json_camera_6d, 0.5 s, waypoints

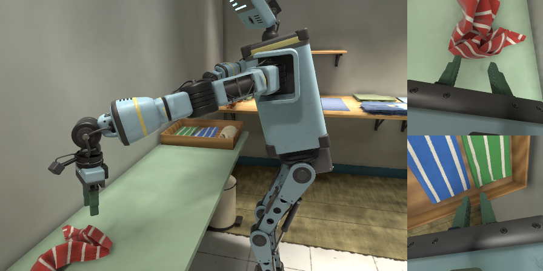R -10 -142 1757, -23 90 38, -93 -32 19, 18. L -308 193 792, -6 96 26, -58 -25 78, 50. Base. Camera 548, -3 -95 -32
{"right": {"position": [-0.010, -0.142, 1.757], "rotation": [-0.292, 0.310, -0.905, -0.929, -0.315, 0.192], "gripper": 0.018}, "left": {"position": [-0.308, 0.193, 0.792], "rotation": [-0.812, 0.104, -0.574, -0.581, -0.245, 0.776], "gripper": 0.050}, "base": [0.000, 0.000, 0.000]}

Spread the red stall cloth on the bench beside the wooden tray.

{"right": {"position": [-0.009, -0.142, 1.757], "rotation": [-0.292, 0.309, -0.905, -0.929, -0.316, 0.192], "gripper": 0.018}, "left": {"position": [-0.308, 0.198, 0.784], "rotation": [-0.788, 0.133, -0.602, -0.615, -0.233, 0.753], "gripper": 0.050}, "base": [0.000, 0.000, 0.000]}
